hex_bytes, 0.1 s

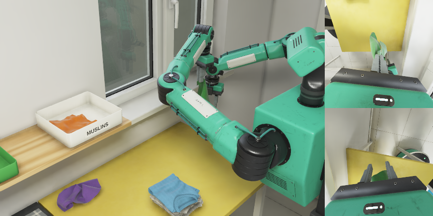R 235 964 1740, -1 100 0, 92 0 -39, 40. L 166 758 1605, -1 100 -1, -57 0 82, 2. Base. Camera 1907, 0 49 87, 100 0 0

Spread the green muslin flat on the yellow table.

800800800800800800A3B8148167E48018018A6FFF800800800
